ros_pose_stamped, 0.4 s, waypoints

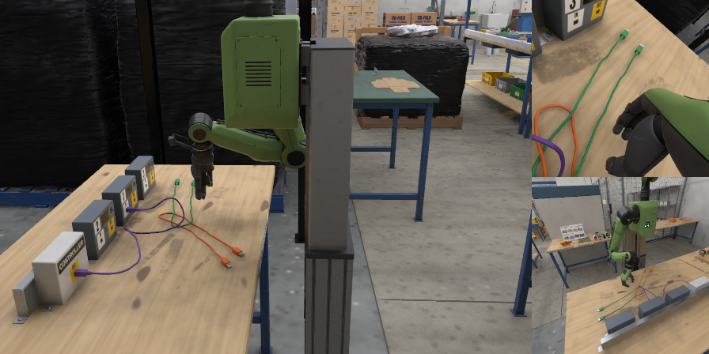R 266 -242 68, -3 36 -93, 12 -93 -36, 32, tips 15 23 124, 24 70 125, 6 71 126, -10 40 66. Base. Camera -58 1150 645, 8 -93 -35, -100 -8 -2
pose: {position: {x: 0.2663, y: -0.2422, z: 0.0685}, orientation: {x: -0.981, y: -0.061, z: 0.004, w: 0.182}}
gripper: {position: 0.0321}
thumb: {thumb_x: 0.0148, thumb_y: 0.0233, thumb_z: 0.1244}
index: {index_x: 0.0236, index_y: 0.0701, index_z: 0.1254}
middle: {middle_x: 0.0064, middle_y: 0.0707, middle_z: 0.1256}
ring: {ring_x: -0.0100, ring_y: 0.0402, ring_z: 0.0658}
base: {forward: 0.0000, left: 0.0000, turn_left: 0.000}

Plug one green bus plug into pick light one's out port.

pose: {position: {x: 0.3329, y: -0.3741, z: 0.0712}, orientation: {x: -0.998, y: 0.036, z: 0.001, w: 0.050}}
gripper: {position: 0.0320}
thumb: {thumb_x: 0.0147, thumb_y: 0.0235, thumb_z: 0.1244}
index: {index_x: 0.0239, index_y: 0.0702, index_z: 0.1257}
middle: {middle_x: 0.0059, middle_y: 0.0711, middle_z: 0.1253}
ring: {ring_x: -0.0101, ring_y: 0.0402, ring_z: 0.0650}
base: {forward: 0.0001, left: 0.0000, turn_left: 0.000}
